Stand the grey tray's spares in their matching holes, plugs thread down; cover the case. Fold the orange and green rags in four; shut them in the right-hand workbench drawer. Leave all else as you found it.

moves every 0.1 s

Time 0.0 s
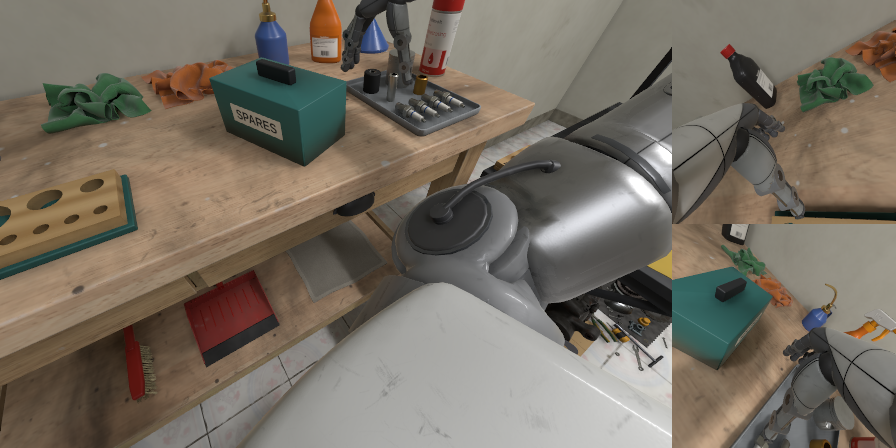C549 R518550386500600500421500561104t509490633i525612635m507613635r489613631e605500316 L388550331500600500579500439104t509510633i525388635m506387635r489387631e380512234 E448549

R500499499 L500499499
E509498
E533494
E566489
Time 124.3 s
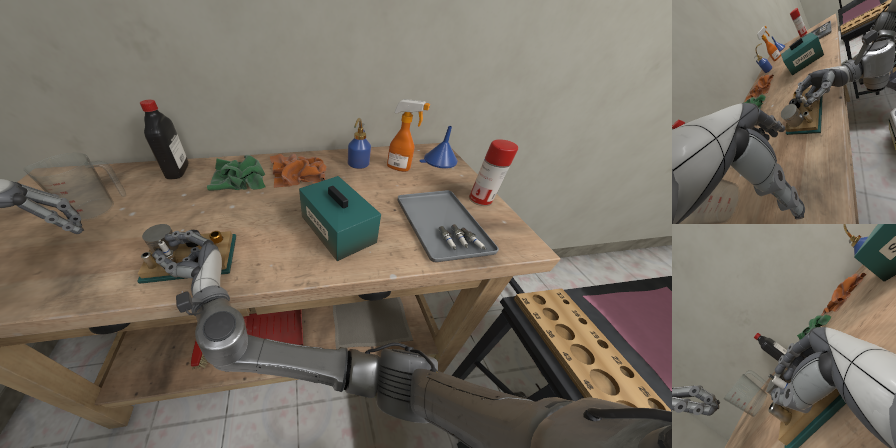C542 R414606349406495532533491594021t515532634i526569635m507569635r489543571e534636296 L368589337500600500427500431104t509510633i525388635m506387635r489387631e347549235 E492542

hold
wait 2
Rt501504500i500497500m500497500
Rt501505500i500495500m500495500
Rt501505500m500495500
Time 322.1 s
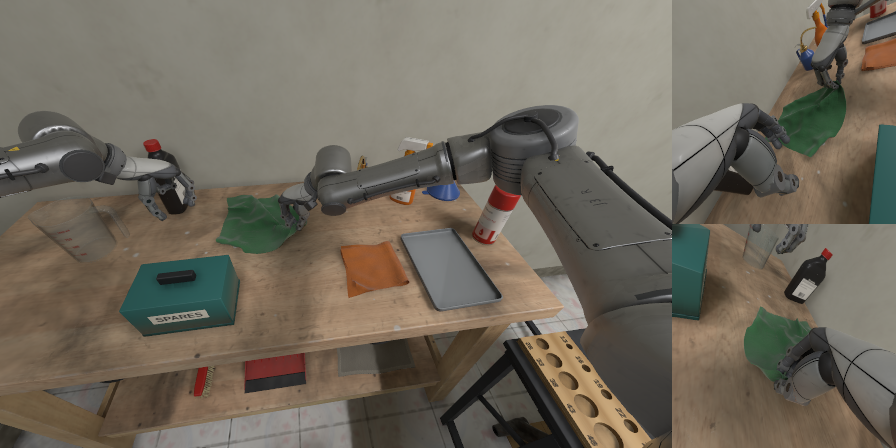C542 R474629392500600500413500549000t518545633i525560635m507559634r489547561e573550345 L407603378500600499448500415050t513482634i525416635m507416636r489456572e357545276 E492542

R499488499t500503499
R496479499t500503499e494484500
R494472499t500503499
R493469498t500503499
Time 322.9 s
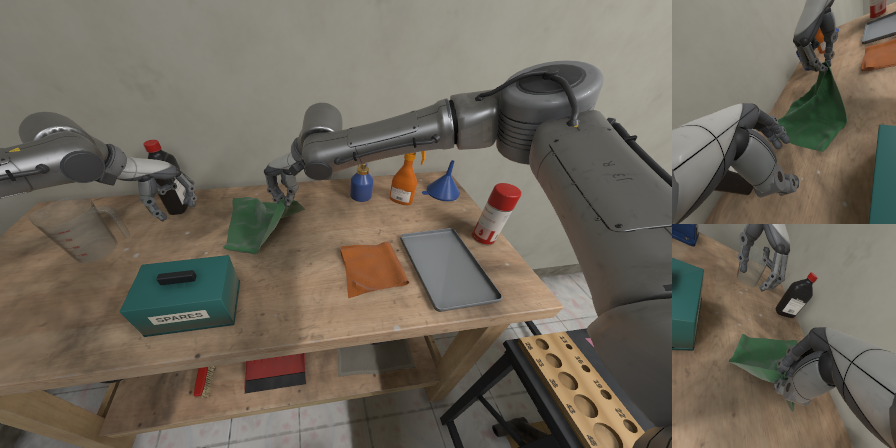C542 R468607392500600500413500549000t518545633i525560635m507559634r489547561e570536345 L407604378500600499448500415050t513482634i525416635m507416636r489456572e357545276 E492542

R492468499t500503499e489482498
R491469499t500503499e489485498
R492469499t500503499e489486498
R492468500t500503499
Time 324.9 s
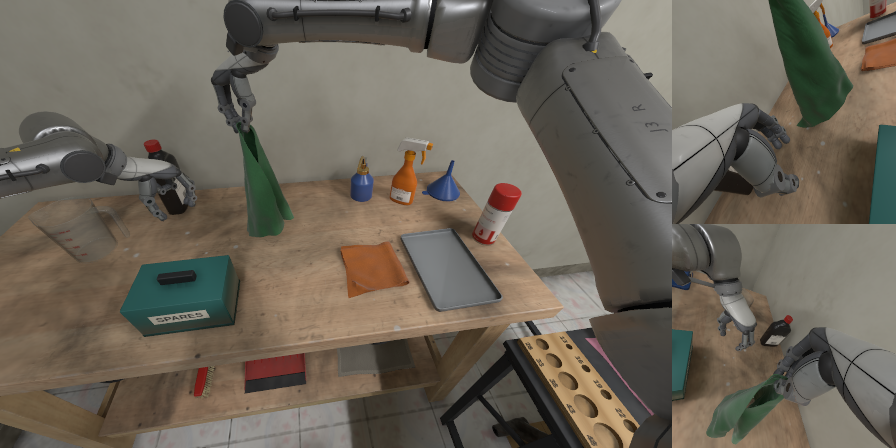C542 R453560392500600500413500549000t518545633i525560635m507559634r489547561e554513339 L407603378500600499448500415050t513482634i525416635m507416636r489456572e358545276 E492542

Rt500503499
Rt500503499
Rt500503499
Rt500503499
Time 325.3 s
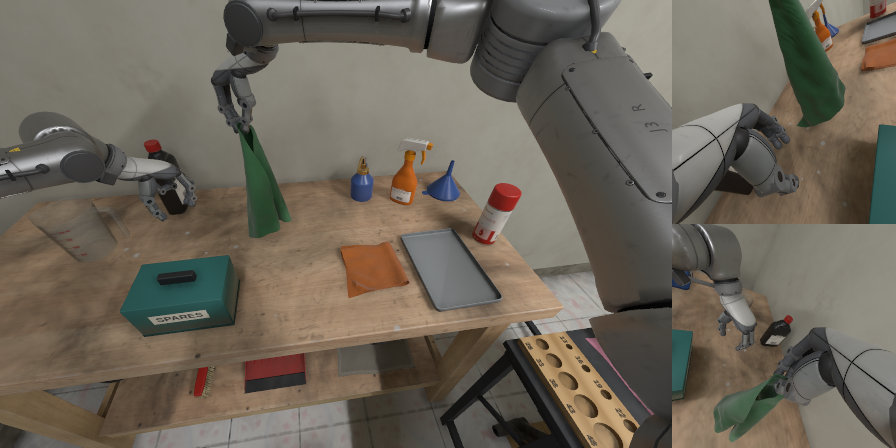C542 R453560392500600500413500549000t518545633i525560635m507559634r489547561e554513339 L407603378500600499448500415050t513482634i525416635m507416636r489456572e358545276 E492542

Rt500503499
Rt500503499
Rt500503499
Rt500503499
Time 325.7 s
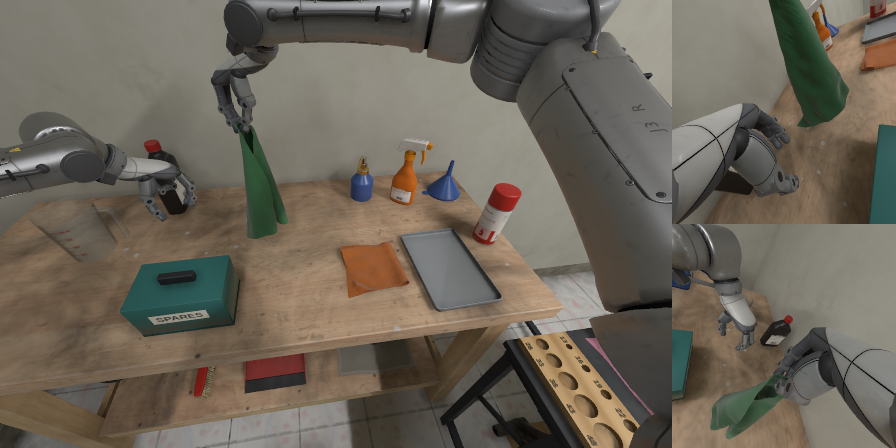C542 R453560392500600500413500549000t518545633i525560635m507559634r489547561e554513339 L407603378500600499448500415050t513482634i525416635m507416636r489456572e358545276 E492542

Rt500503499
Rt500503499
Rt500503499
Rt500503499
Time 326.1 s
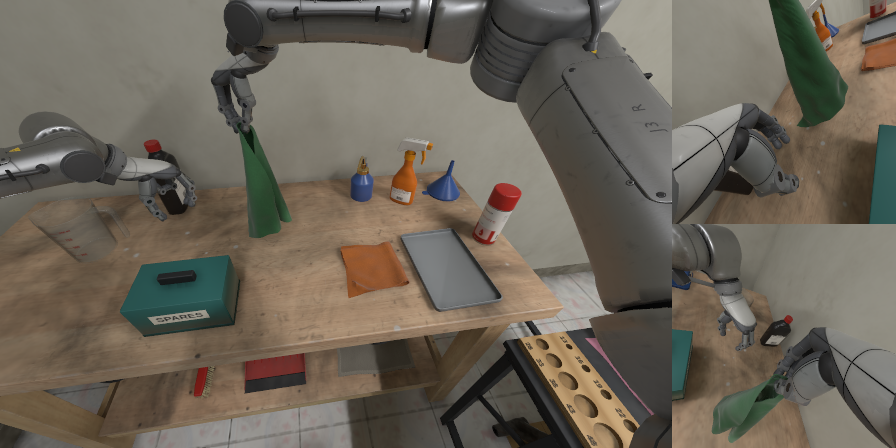C542 R453560392500600500413500549000t518545633i525560635m507559634r489547561e554513339 L407603378500600499448500415050t513482634i525416635m507416636r489456572e358545276 E492542

Rt500503499
Rt500503499
Rt500503499
Rt500503499
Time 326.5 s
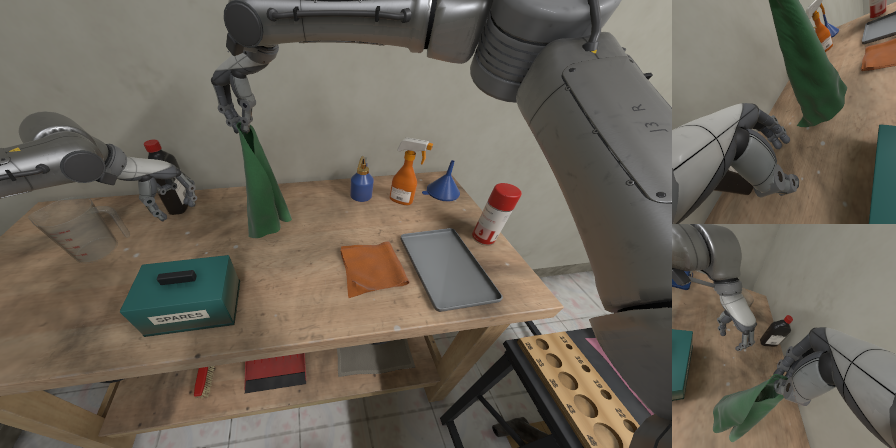C542 R453560392500600500413500549000t518545633i525560635m507559634r489547561e554513339 L407603378500600499448500415050t513482634i525416635m507416636r489456572e358545276 E492542

Rt500503499
Rt500503499
Rt500503499
Rt500503499
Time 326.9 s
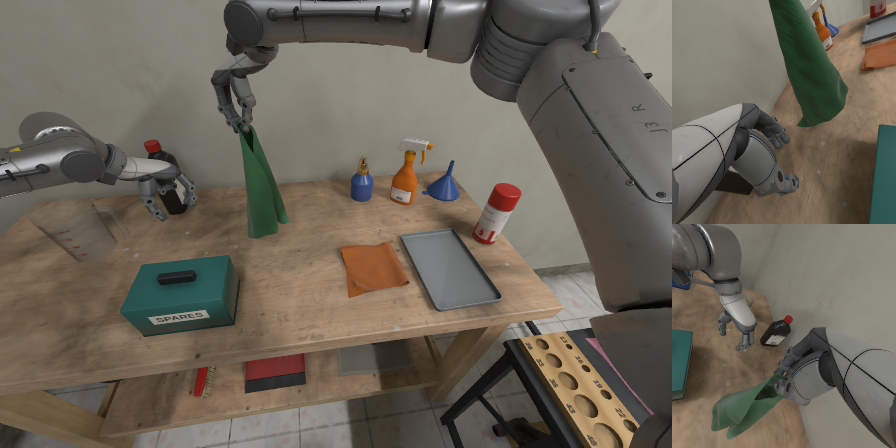C542 R453560392500600500413500549000t518545633i525560635m507559634r489547561e554513339 L407603378500600499448500415050t513482634i525416635m507416636r489456572e358545276 E492542

Rt500503499
R502498498t500503499
R503495498500503500500t500503499
R504491499500507500500t500503499
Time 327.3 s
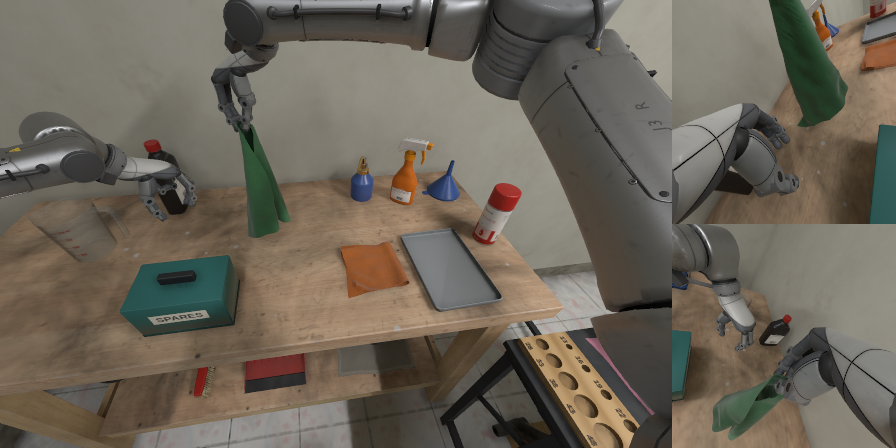C542 R453559392500600500414500551000t518545633i525560635m507559634r489547561e554513338 L407604378500600499448500415050t513482634i525416635m507416636r489456572e358545276 E492542

R505486499500511501500t500503499
R506481499500514501500t500503499e497484493
R507480499500515500500t500503499e495482491
R507481499500515500500t500503499
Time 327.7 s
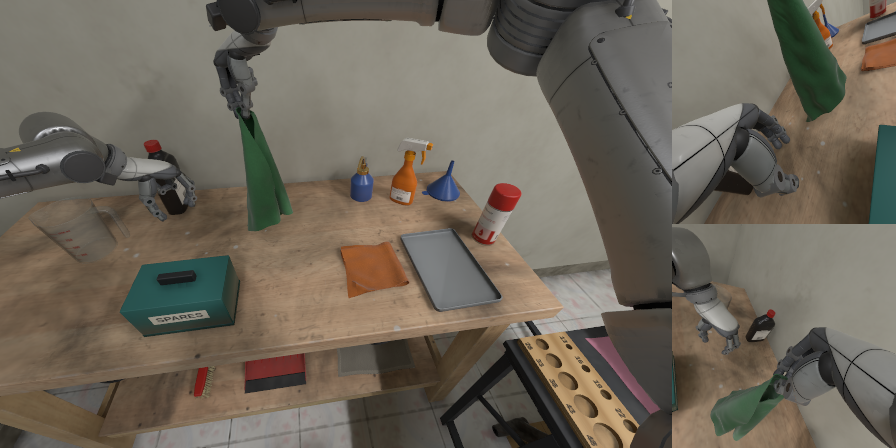C542 R455552393500600500427500568000t518545633i525560635m507559634r489547561e554506335 L407603378500600499448500415050t513482634i525416635m507416636r489456572e357545277 E492542

R507483500500516500500t500503499
R507486500501516500500t500503499
R506488499501515499500t500503499
R506489499500515499500t500503499
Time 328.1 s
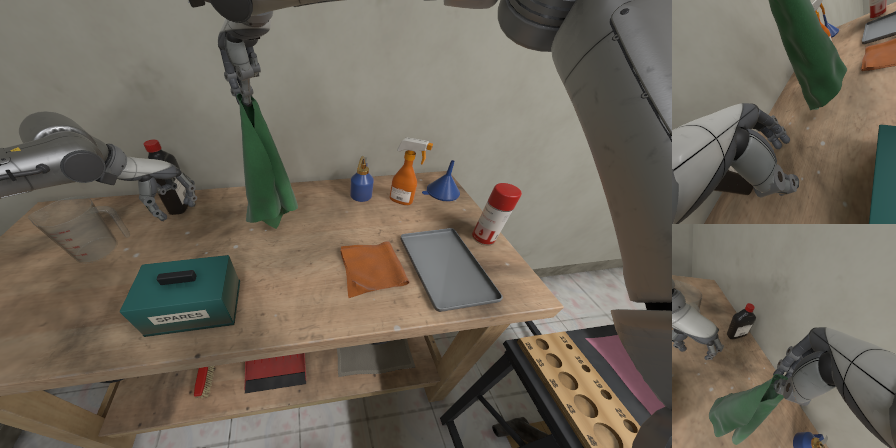C542 R457546393500600500445500584000t518545633i525560635m507559634r489547561e553500332 L407603378500600499448500415050t513482634i525416635m507416636r489456572e357545277 E492542

R506491499500515500500t500503499
R506492499500515500500t500503499
R506494499500515500500t500503499e488491494
R506494499500515500500t500503499
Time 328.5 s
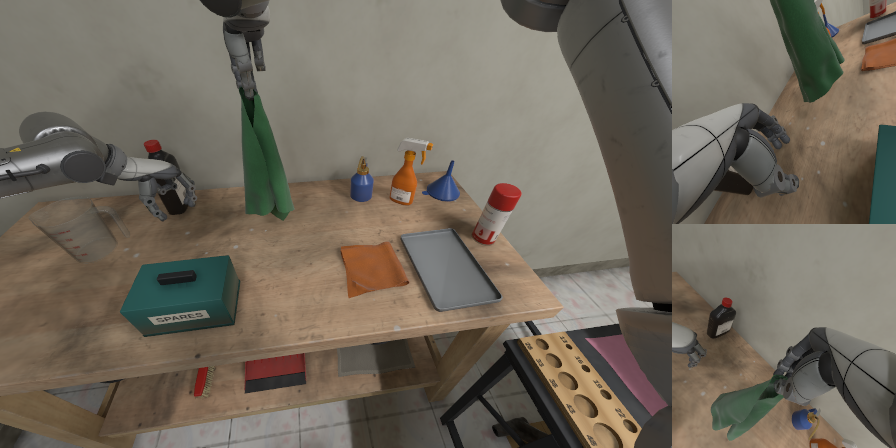C542 R459543393500600500466500594000t518545633i525560635m507559634r489547561e550495329 L407604378500600499448500415050t513482634i525416635m507416636r489456572e357545276 E492542

R506494499501515500500t500504499i499497499
R506494499501516500500t500503499
R506495499500516499500t500503499
R506496499500515499500t500503499
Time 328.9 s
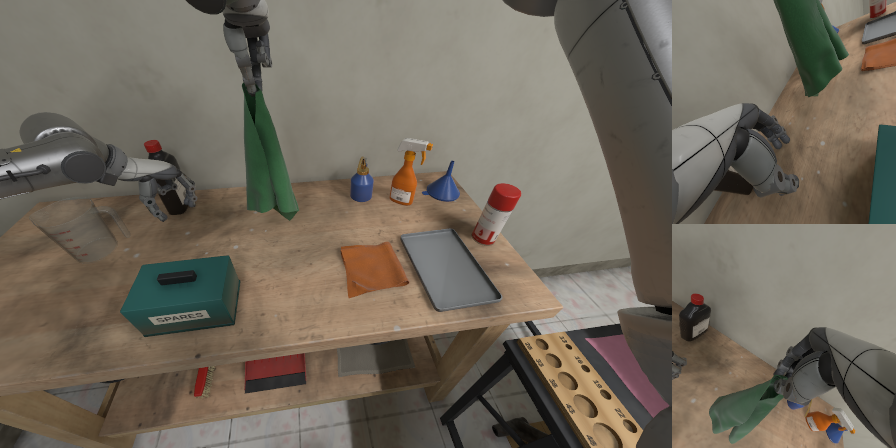C542 R461542394500600500489500599000t518545633i525560635m507559634r489547561e546492326 L407604378500600499448500415050t513482634i525416635m507416636r489456572e358545277 E492542

R506496500500515500500t500504499
R506496500500515500500t500503499
R506496499500515500500t500503499e482499495
R506496499500515500500t500503499e482499494
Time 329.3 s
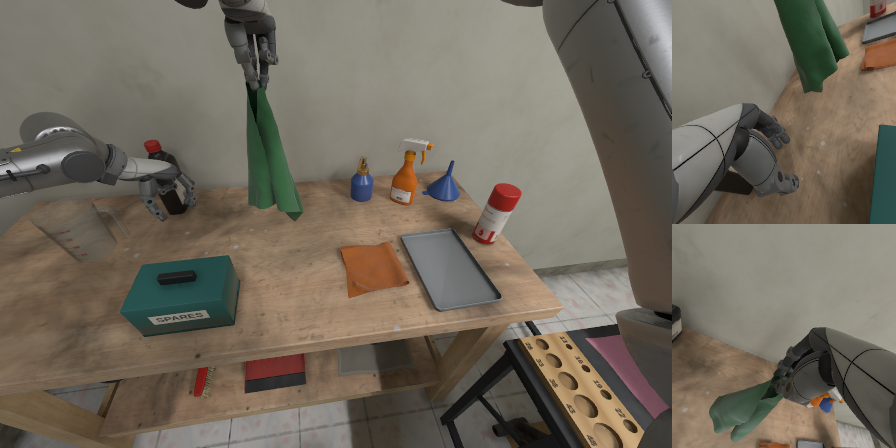C542 R463540394500600500512500599000t518545633i525560635m507559634r489547561e541490324 L407604378500600499448500415050t513482634i525416635m507416636r489456572e358545277 E492542

R505496499500515500500t500504499
R505496499500515499500t500503499
R506496499501515499500t500503499
R506496499501516500500t500503499
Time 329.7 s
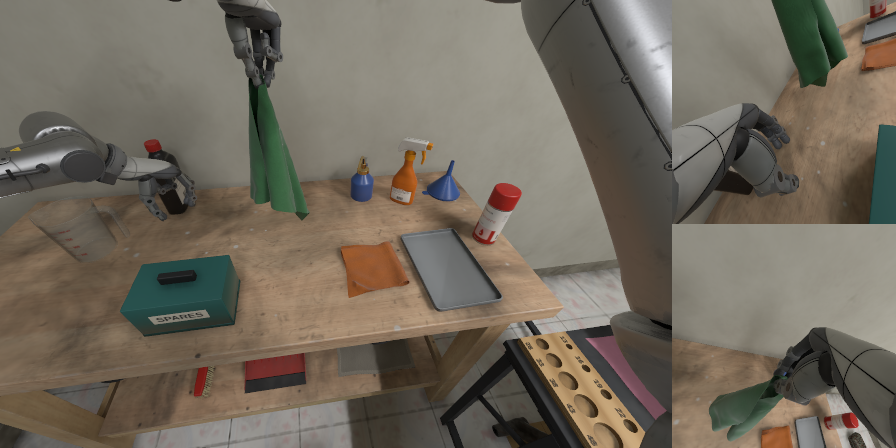C542 R465539394500600500535500594000t518545633i525560635m507559634r489547561e535490322 L407603378500600499448500415050t513482634i525416635m507416636r489456572e358545277 E492542

R506497499500516500500t500503499
R506497499500515500500t500503499
R505497499500513500500t500503499
R505497499500510500500t500503499
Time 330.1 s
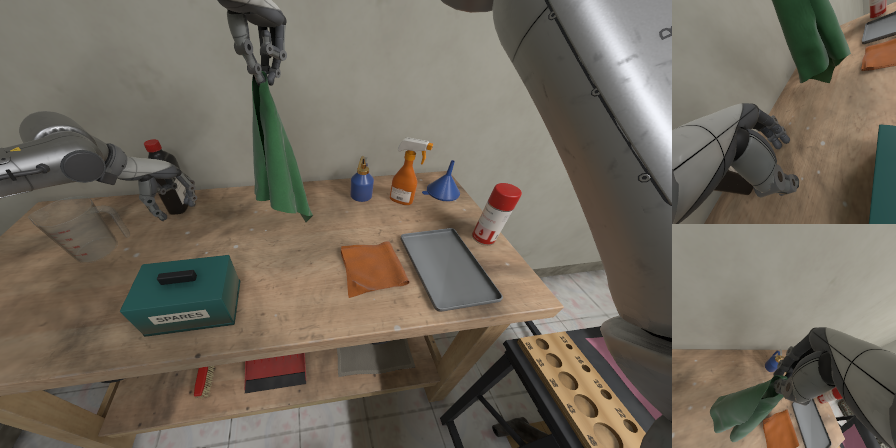C542 R467538394500600500554500584000t518545633i525560635m507559634r489547561e529491321 L407603378500600499448500415050t513482634i525416635m507416636r489456572e358545277 E492542

R504498499500508499500t500503499
R504498499500506499500t500503499
Rt500503499
Rt500503499
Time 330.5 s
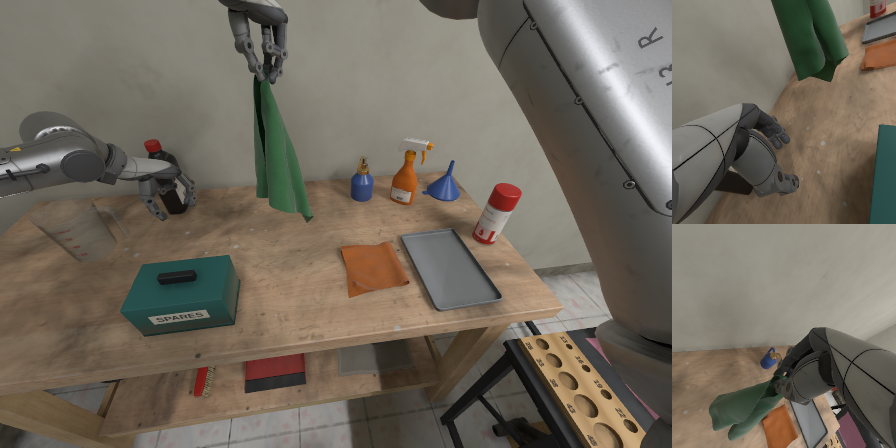C542 R468537395500600500560500580000t518545633i525560635m507559634r489547561e526492320 L407603378500600499448500415050t513482634i525416635m507416636r489456572e358545277 E492542

Rt500503499
Rt500503499
Rt500503499
Rt500503499
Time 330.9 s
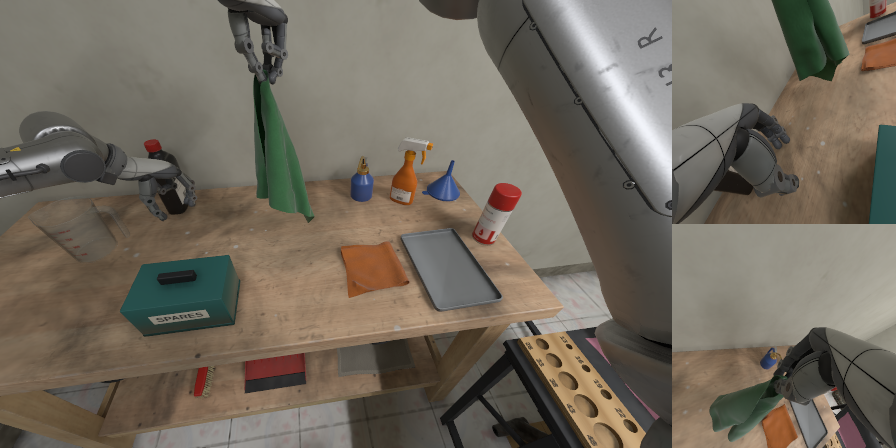C542 R467537395501600500559500580000t518545633i525560635m507559634r489547561e526492320 L407603378500600499448500415050t513482634i525416635m507416636r489456572e358545277 E492542

Rt500503499
Rt500503499
Rt500503499
Rt500503499
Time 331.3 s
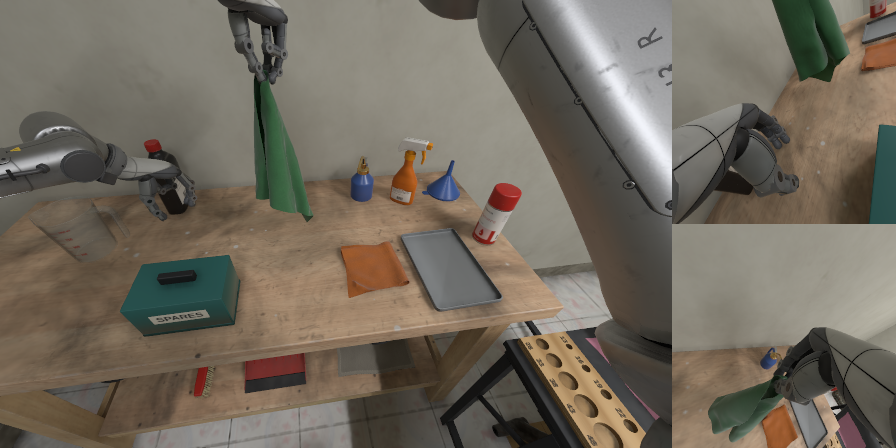C542 R467537395501600500559500580000t518545633i525560635m507559634r489547561e526492320 L407603378500600499448500415050t513482634i525416635m507416636r489456572e358545277 E492542

Rt500503499
Rt500503499
Rt500503499
Rt500503499
Rt500503499
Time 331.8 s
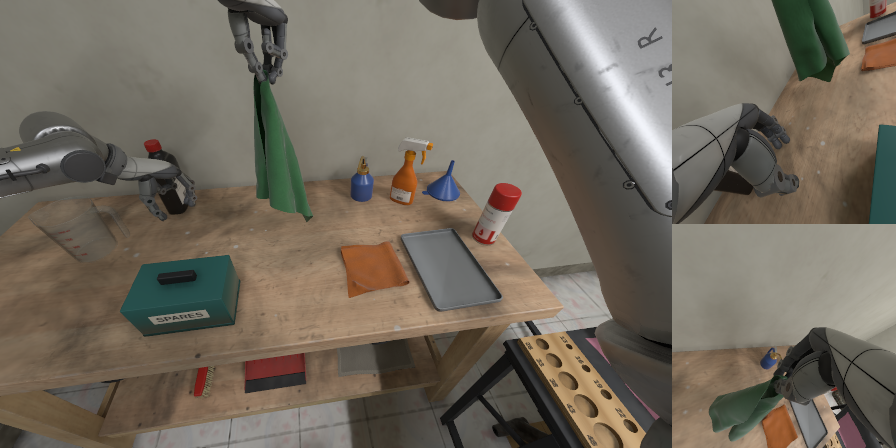C542 R467537395501600500559500581000t518545633i525560635m507559634r489547561e526492320 L407603378500600499448500415050t513482634i525416635m507416636r489456572e358545277 E492542

Rt500503499
Rt500503499
Rt500503499
Rt500503499
Rt500503499 L502498499
Rt500503499 L504495498501497498500
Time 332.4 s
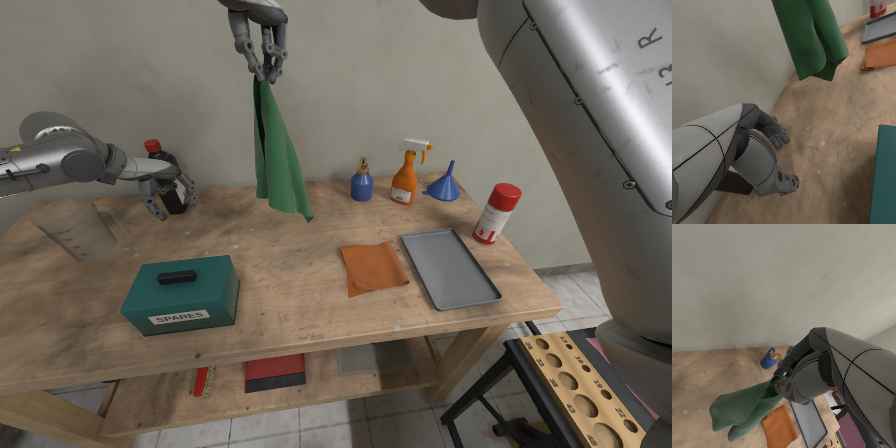C542 R467537395501600500559500580000t518545633i525560635m507559634r489547561e526492320 L407603378500600499448500415050t513482634i525416635m507416636r489456572e358545277 E492542

Rt500503499 L508491497501494495500
Rt500503499 L512486496502491492500
Rt500503499 L515482496502488490500
Rt500503499 L515481496502486488500
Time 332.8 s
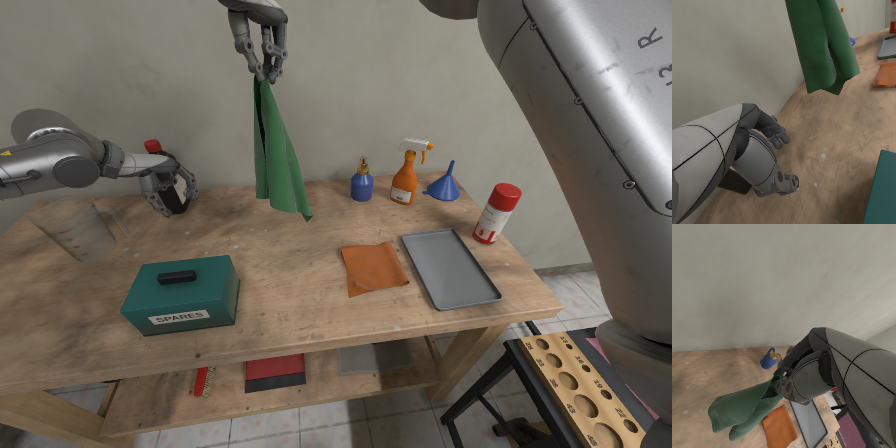C542 R467537395501600500559500581000t518545633i525560635m507559634r489547561e526492320 L412598377511599503460507409050t513482634i525416635m507416636r489456572e356544274 E492542

Rt500503499 L516481496502486488500
Rt500503499 L517482495502487488500
Rt500503499 L516482495502487488500
Rt500503499 L516481496502487488500
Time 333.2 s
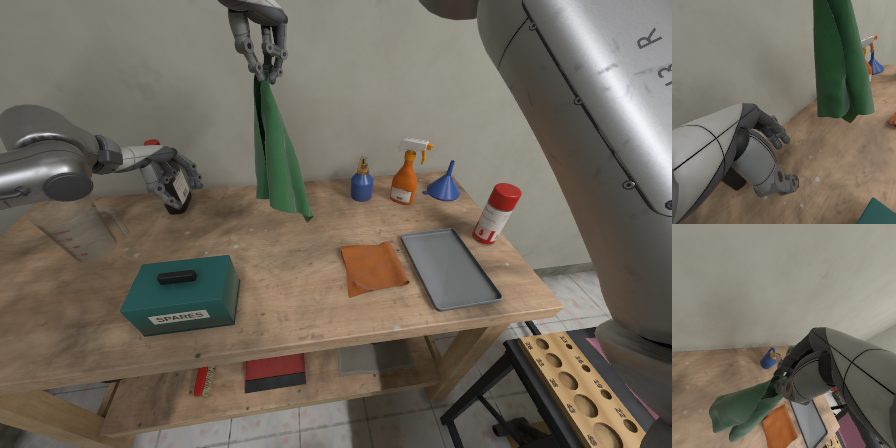C542 R467537395501600500559500580000t518545633i525560635m507559634r489547561e526492320 L419590376528596510482515403050t513482634i525416635m507416636r489456572e355544270 E492542

Rt500503499 L517482495502486488500
Rt500503499 L517482495502486488500
Rt500503499 L517483495502486488500
Rt500503499 L517483496502487488500
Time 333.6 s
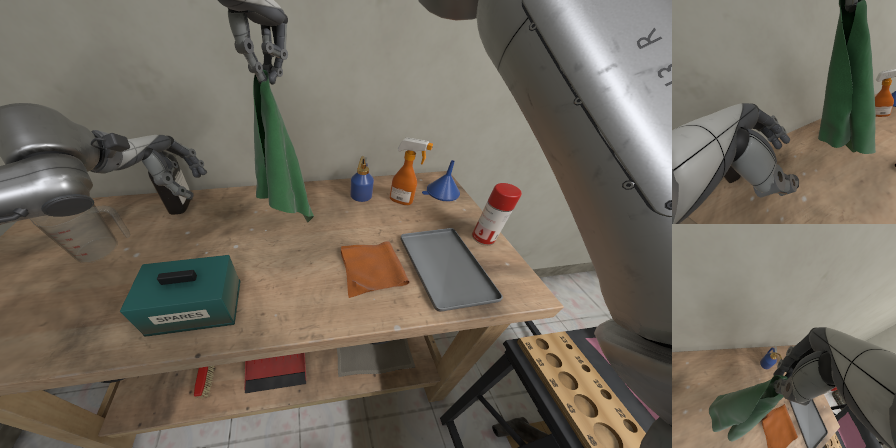C542 R467537395501600500559500581000t518545633i525560635m507559634r489547561e526492320 L425583375539590518502519402050t513482634i525416635m507416636r489456572e354548268 E492542

Rt500503499 L517483496502487488500
Rt500503499 L518483495502487488500
Rt500503499 L518482495502487488500
Rt500503499 L518483497502486488500
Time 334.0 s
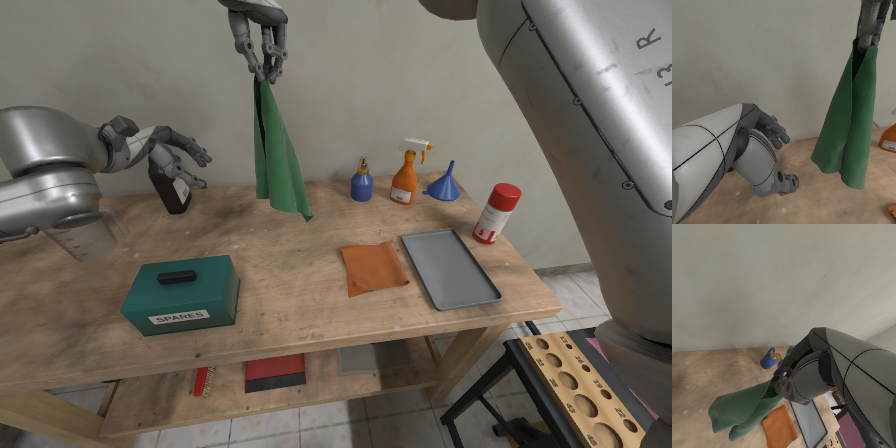C542 R467537395501600500559500580000t518545633i525560635m507559634r489547561e526493320 L434575374551580532528519406050t513482634i525416635m507416636r489456572e354553270 E492542

Rt500503499 L519484499502486488500
Rt500503499 L521485501502487488500e510512521
Rt500503499 L521486503502487488500
Rt500503499 L522487505502487488500
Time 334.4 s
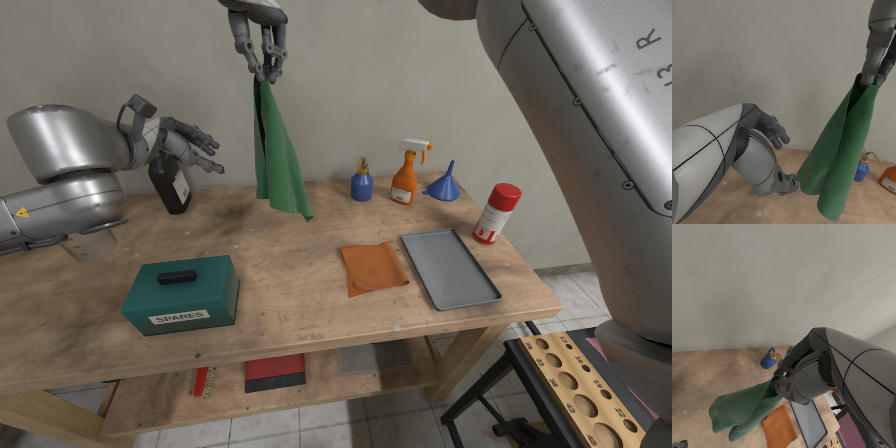C542 R467537395501600500559500580000t518545633i525560635m507559634r489547561e526493320 L442568375557569545550515415050t513482634i525416635m507416636r489456572e358558278 E492542

Rt500503499 L523487508502486489500
Rt500503499 L524488509502486489500
Rt500503499 L524489509502487489500
Rt500503499 L522490508502489490500
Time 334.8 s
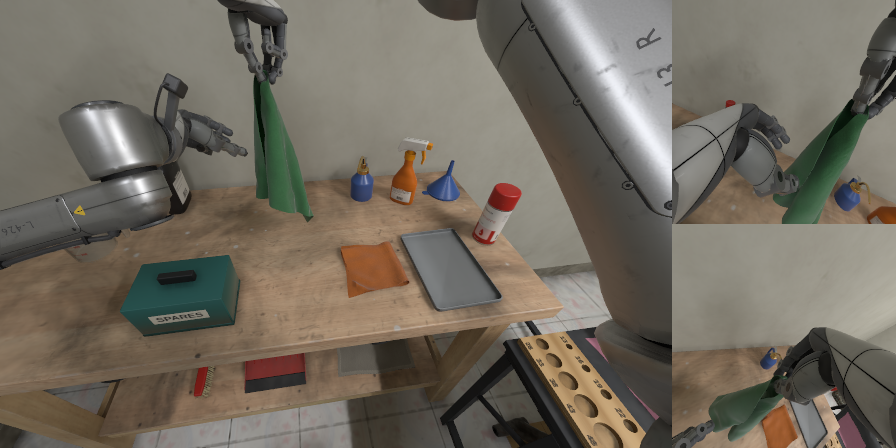C542 R467537395501600500559500580000t518545633i525560635m507559634r489547561e526493320 L451562380557557559568507427050t513482634i525416635m507416636r489456572e367565292 E492542

Rt500503499 L519491507501491492500
Rt500503499 L514494505501493494500
Rt500503499 L510495503501495495500e512501512
Rt500503499 L506497501501497497500e506500506
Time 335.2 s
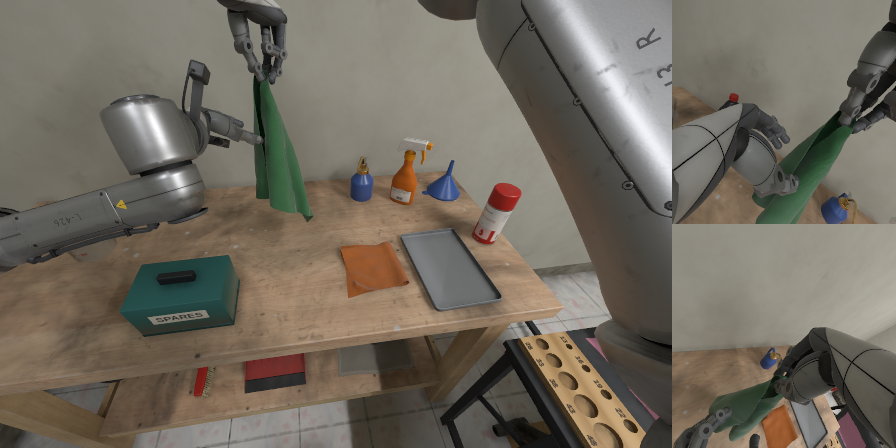C542 R467537394501600500559500580000t518545633i525560635m507559634r489547561e526492320 L457559383556550566576500436050t513482634i525416635m507416636r489456572e375567300 E492542

Rt500503499 L502498499e503502502
Rt500503499 Le501502500
Rt500503499
Rt500503499
Rt500503499 L502499499
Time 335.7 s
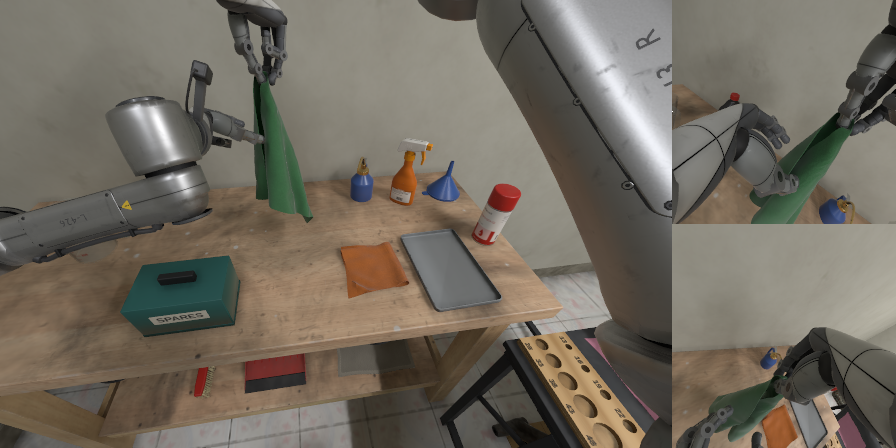C542 R467538395501600500559500581000t518545633i525560635m507559634r489547561e526493320 L457560383555550567577500436050t513482634i525416635m507416636r489456572e375568300 E492542

Rt500503499 L502499499500499501500
Rt500503499 L502498500500497501500
Rt500503499 L502496502500495500500
Rt500503499 L503495504500492500500
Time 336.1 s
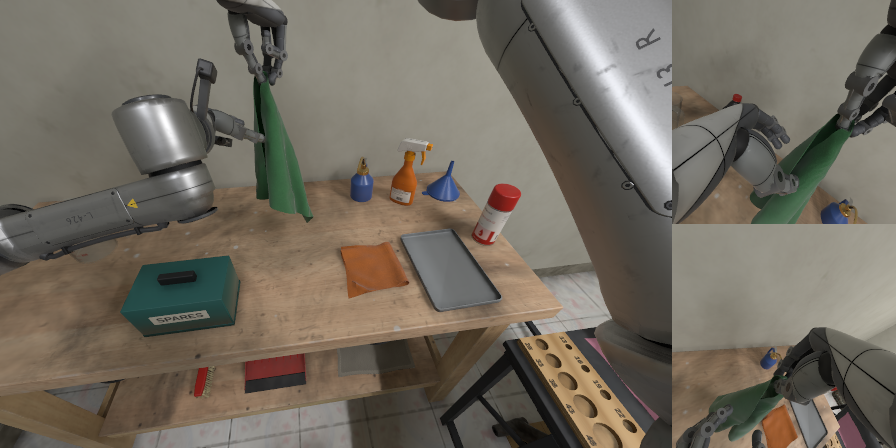C542 R467538395501600500559500580000t518545633i525560635m507559634r489547561e526493320 L457559384552550569580500440050t513482634i525416635m507416636r489456572e377568302 E492542

Rt500503499 L503495505500490500500
Rt500503499 L503495507500489500500
Rt500503499 L502495509500490500500
Rt500503499 L501497510500493500500
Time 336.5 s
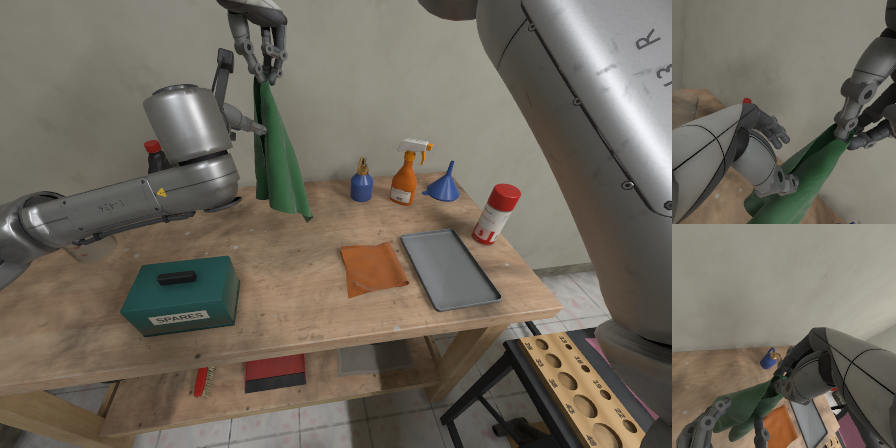C542 R467538395501600500559500580000t518545633i525560635m507559634r489547561e526493320 L457557388541550576588500452050t513482634i525416635m507416636r489456572e384567309 E492542

Rt500503499 L500498511500496500500e507497506
Rt500503499 L499499511e503496503
Rt500503499 L498500511
Rt500503499 L499499510
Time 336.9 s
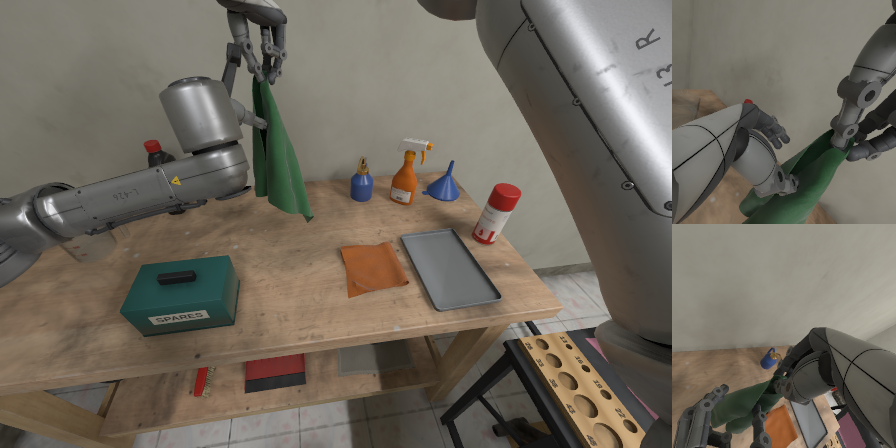C542 R467537394501600500559500581000t518545633i525560635m507559634r489547561e526493320 L456557393539550577589500455050t513482634i525416635m507416636r489456572e386565310 E492542

Rt500503499 L500499507
Rt500503499 L501499505
Rt500503499 L501499503
Rt500503499
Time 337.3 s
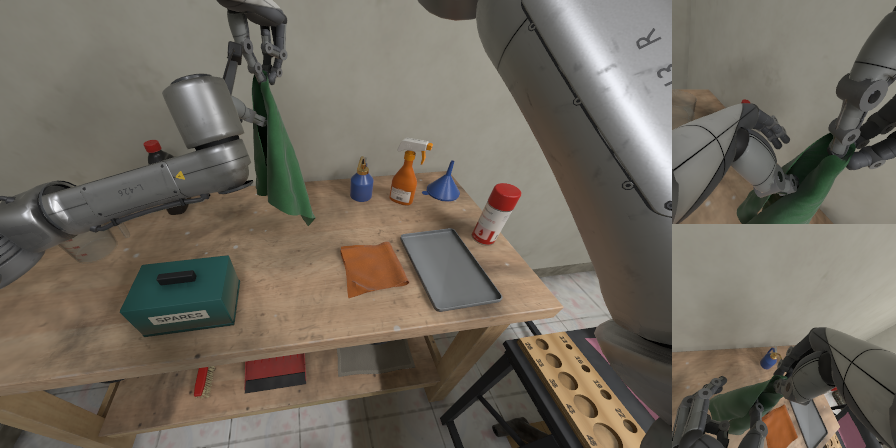C542 R467537394501600500559500581000t518545633i525560635m507559634r489547561e526492320 L456557396539550577589500455050t513482634i525416635m507416636r489456572e387565311 E492542

Rt500503499
Rt500503499
Rt500503499
Rt500503499
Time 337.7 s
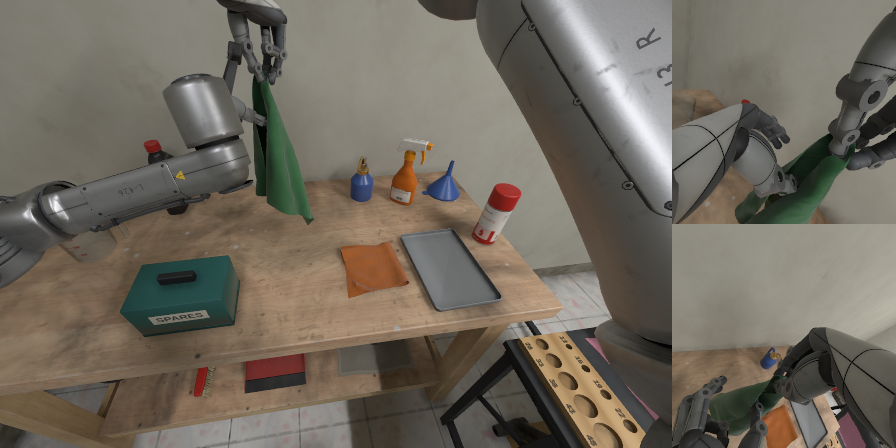C542 R467537394501600500559500581000t518545633i525560635m507559634r489547561e526493320 L456557396539550577589500455050t513482634i525416635m507416636r489456572e387565311 E492542

Rt500503499
Rt500503499
Rt500503499
Rt500503499
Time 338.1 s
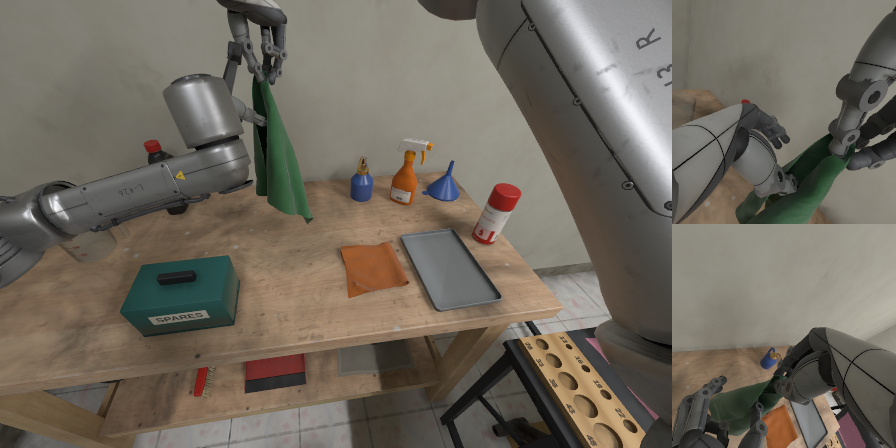C542 R467537394501600500559500581000t518545633i525560635m507559634r489547561e526492320 L456557396539550577589500455050t513482634i525416635m507416636r489456572e387565311 E492542

Rt500503499
Rt500503499
Rt500503499
Rt500503499
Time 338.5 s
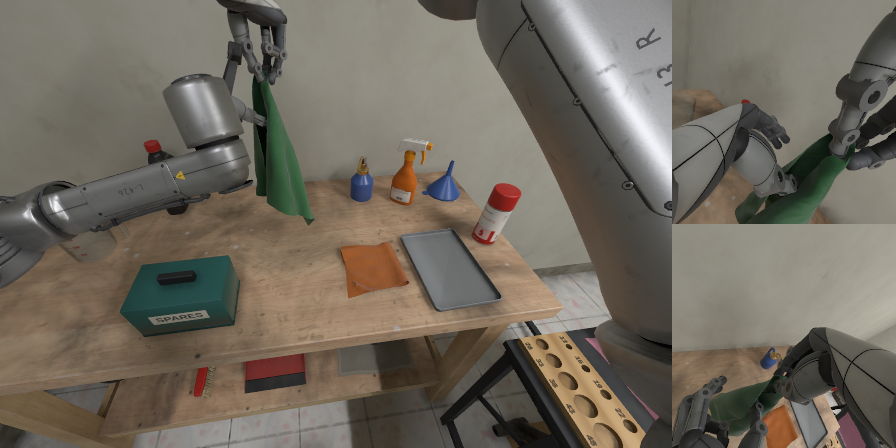C542 R467537394501600500559500581000t518545633i525560635m507559634r489547561e526493320 L456557396539550577589500455050t513482634i525416635m507416636r489456572e387565311 E492542

Rt500503499
Rt500503499
Rt500503499
Rt500503499
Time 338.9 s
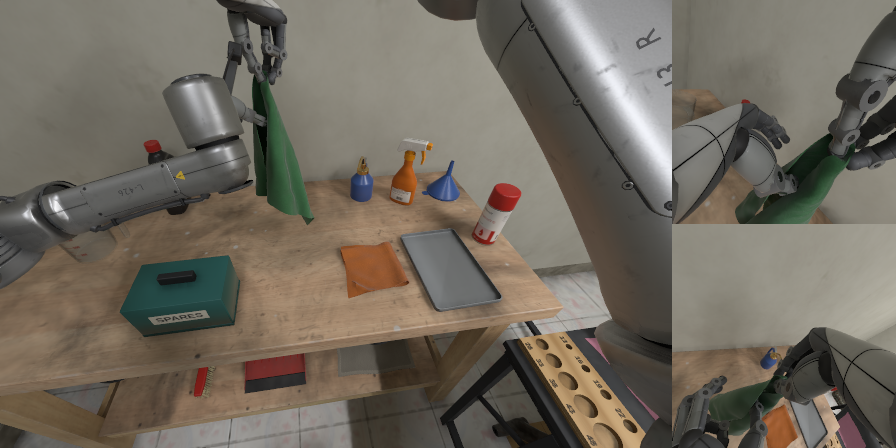C542 R467537394501600500559500581000t518545633i525560635m507559634r489547561e526493320 L456557396539550577589500455050t513482634i525416635m507416636r489456572e387565311 E492542

Rt500503499
Rt500503499
Rt500503499
Rt500503499
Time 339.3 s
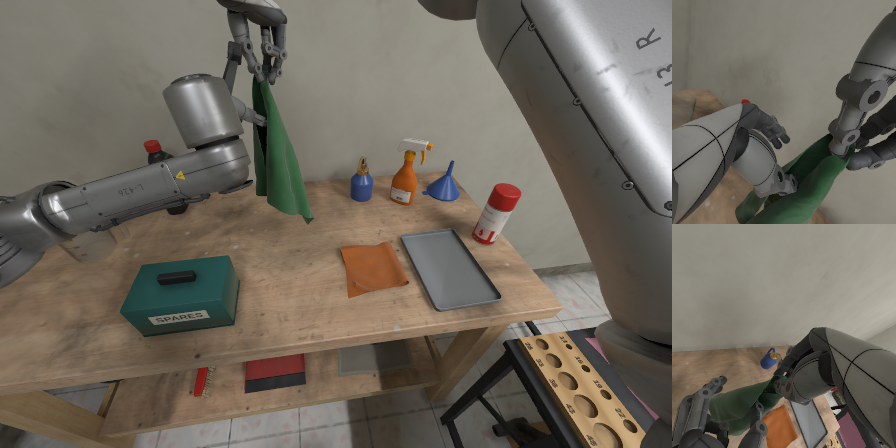C542 R467537394501600500559500581000t518545633i525560635m507559634r489547561e526493320 L456557396539550577589500455050t513482634i525416635m507416636r489456572e387565311 E492542

Rt500503499
Rt500503499
Rt500503499
Rt500503499
Rt500503499 L501499499t500498500i500502500m500502500
Rt500503499 L500500499t501494500i500505500m500506500
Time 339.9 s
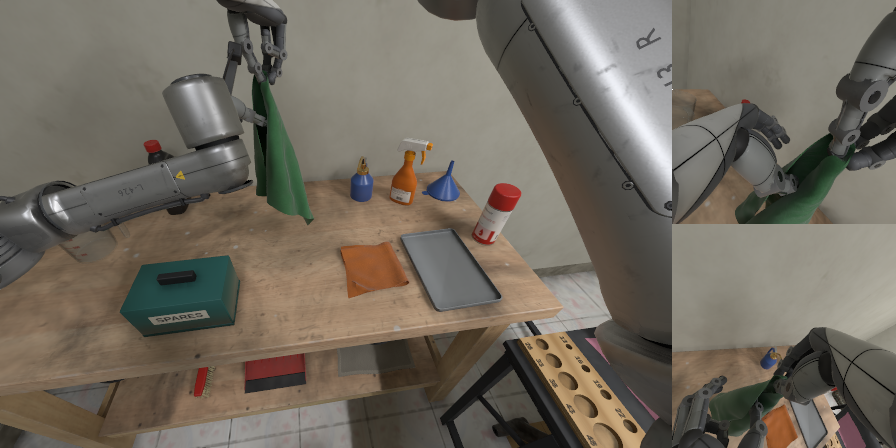C542 R467537394501600500559500581000t518545633i525560635m507559634r489547561e526493320 L455557396539550577589500455048t513482634i525417636m507417636r489456572e387565311 E492542

Rt500503499 L499501499t501491500i500509500m500509500
Rt500503499 L498503499t502489500i500510500m500511500
Rt500503499 L497504499t502489500i500511500m500511500
Rt500503499 L498505499t502491500i500505500m500506500
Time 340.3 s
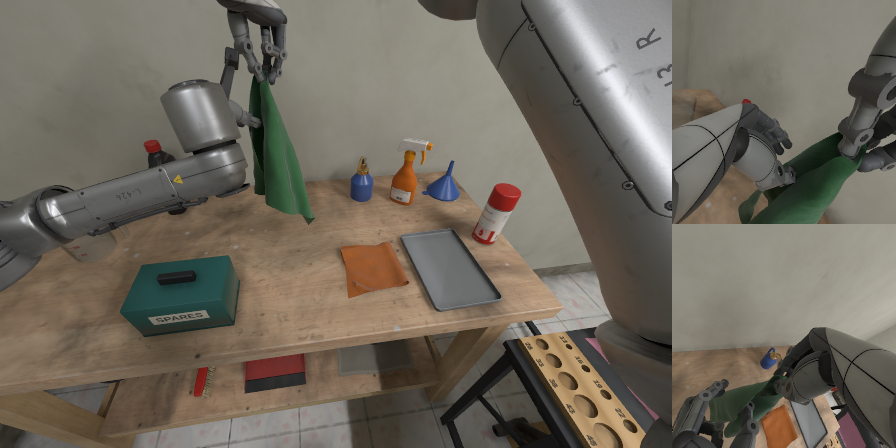C542 R467537394501600500559500581000t518545633i525560635m507559634r489547561e526493320 L454559396539550577589500455023t515469634i525429636m507430636r489456572e386567310 E492542

Rt500503499 L499506499t501497500i500506500m500505500
Rt500503499 L499506498t500497500
Rt500503499 L499506498t500498499i500503499m500504499r500500499
Rt500503499 L499506498t500499500i500502500m500501500e498502498
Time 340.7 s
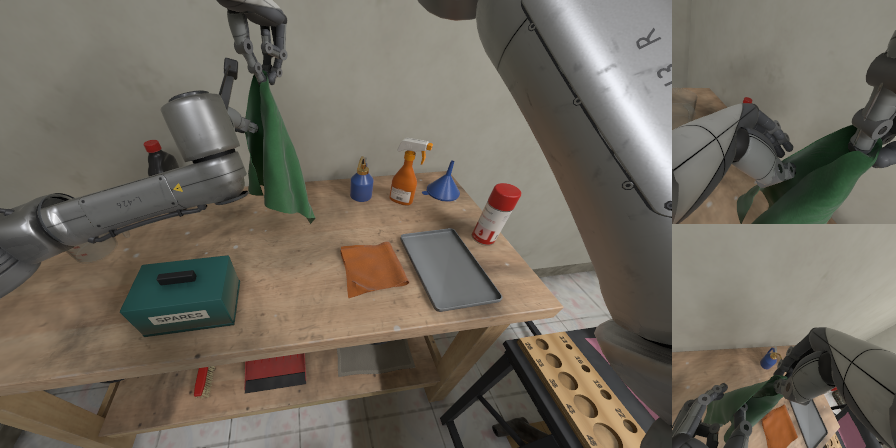C542 R467537394501600500559500581000t518545633i525560635m507559634r489547561e526492320 L453562396539550577589500455015t516465634i525434635m507434635r489456571e385569308 E492542

Rt500503499 L499506498t500499500e498501498
Rt500503499 L499506497
Rt500503499 L500507497r500500501
Rt500503499 L500506498
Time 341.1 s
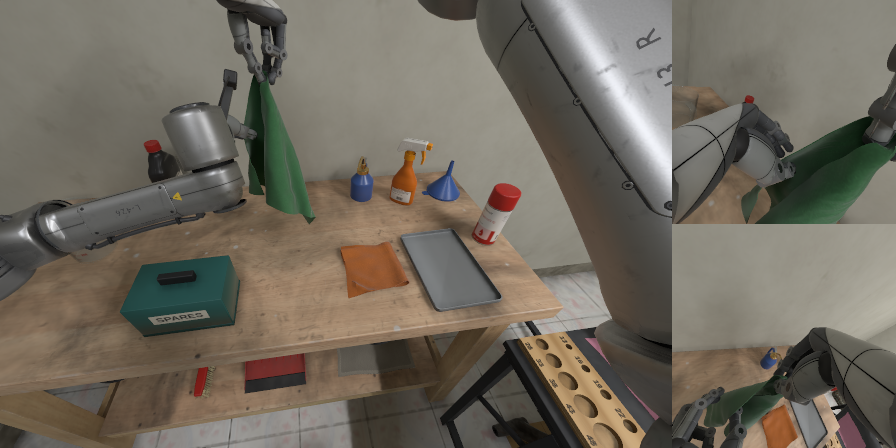C542 R467537394501600500559500581000t518545633i525560635m507559634r489547561e526493320 L452566396539550577589500455015t516465634i525434636m507434636r489456571e383570307 E492542

Rt500503499 L500506498
Rt500503499 L500505498
Rt500503499 L500504498
Rt500503499 L500503499
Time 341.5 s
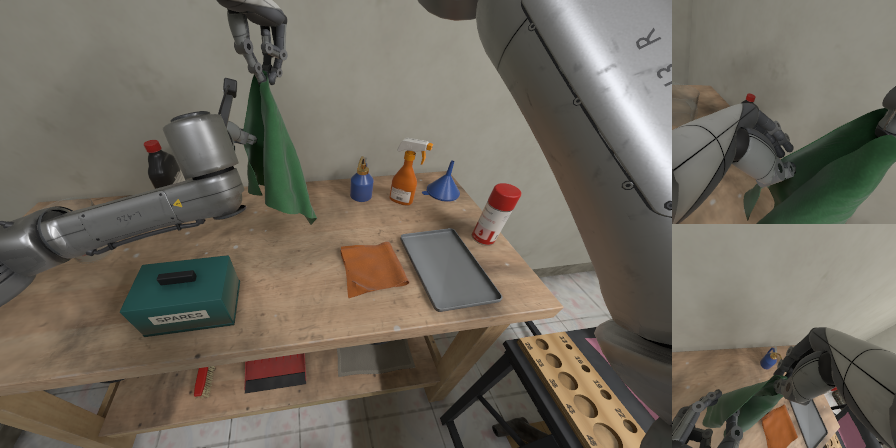C542 R467537394501600500559500580000t518545633i525560635m507559634r489547561e526493320 L452568395539550577589500455015t516465634i525434636m507434636r489456572e383572306 E492542

Rt500503499 L500501499
Rt500503499
Rt500503499
Rt500503499
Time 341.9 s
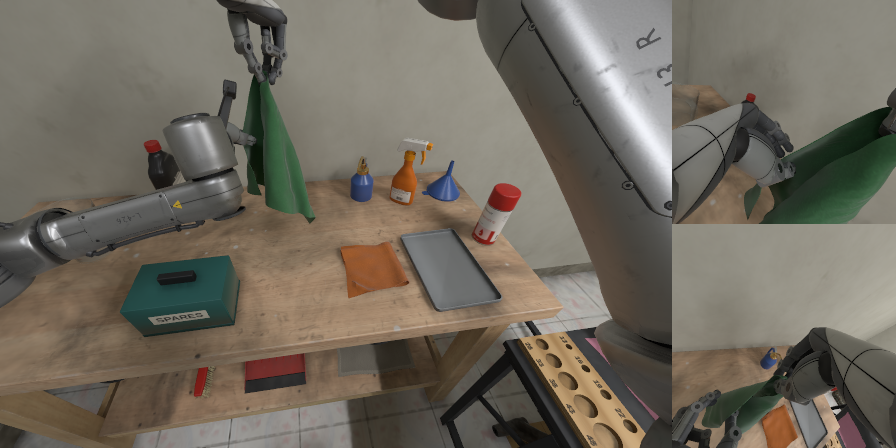C542 R467537394501600500559500581000t518545633i525560635m507559634r489547561e526493320 L451569395539550577589500455015t516465634i525434636m507434636r489456572e382572306 E492542

Rt500503499
Rt500503499
Rt500503499
Rt500503499
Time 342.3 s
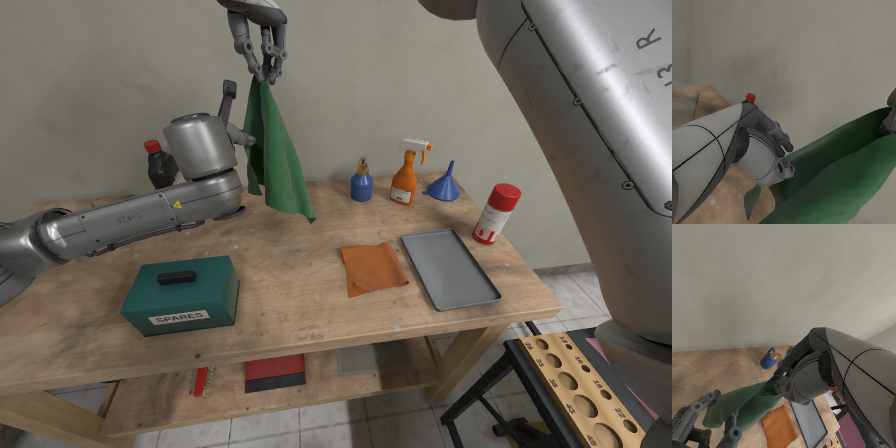C542 R467537394501600500559500580000t518545633i525560635m507559634r489547561e526493320 L451569395539550577589500455015t516465634i525434636m507434636r489456572e382572306 E492542

Rt500503499
Rt500503499
Rt500503499
Rt500503499
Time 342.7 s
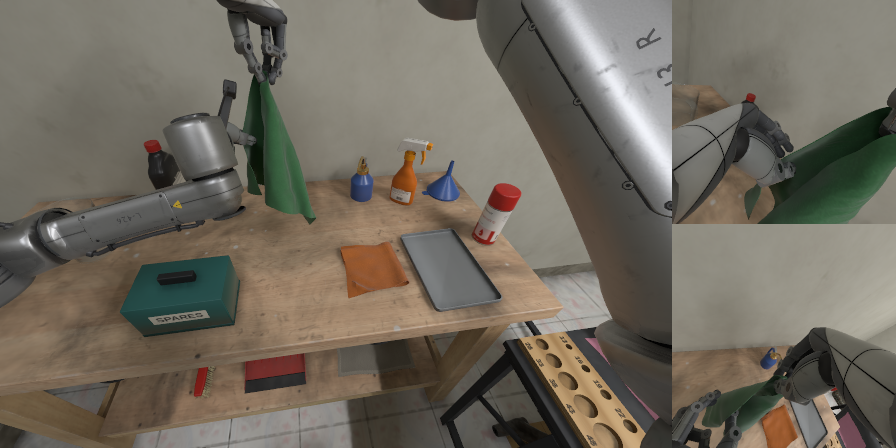C542 R467537394501600500559500581000t518545633i525560635m507559634r489547561e526493320 L451569395539550577589500455015t516465634i525434636m507434636r489456572e382572306 E492542

Rt500503499
Rt500503499
Rt500503499 L501501498
Rt500503499 L500504498500501501500
Rt500503499 L499508498500502501500
Rt500503499 L499511498499502500500
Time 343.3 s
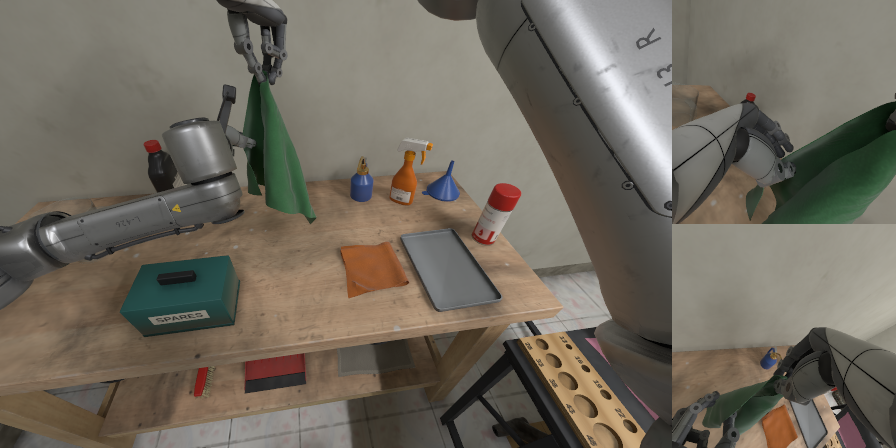C542 R467537394501600500559500581000t518545633i525560635m507559634r489547561e526493320 L451570395539550577589500455015t516465634i525434636m507434636r489456572e381574305 E492542

Rt500503499 L498512498499502500500e494504494
Rt500503499 L498512497500503501500
Rt500503499 L498512497500503501500
Rt500503499 L498512497499502500500
